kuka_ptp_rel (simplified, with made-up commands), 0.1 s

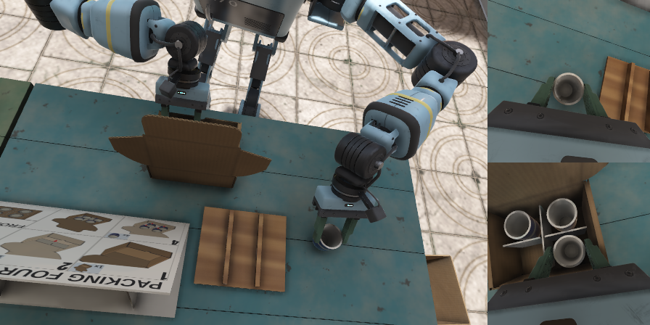R joints 120 23 -84 113 57 -90 79, 539 -34 61, 52 8 -85, 16 -99 0, 59. L joints 132 53 -101 91 64 -64 60, 687 364 59, 57 14 -81, 24 -97 0, 54. Torso joints 293. Base. Camera 879 104 697, -44 4 -90, -23 96 16

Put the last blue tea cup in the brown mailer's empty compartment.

R: PTP_REL {A1 -0.02, A2 -0.04, A3 -0.02, A4 -0.06, A5 -0.04, A6 0.03, A7 -0.02}
R: GRIP(68.7)
L: PTP_REL {A1 0.05, A2 0.02, A3 0.04, A4 -0.01, A5 0.07, A6 -0.06, A7 -0.07}
L: GRIP(49.2)
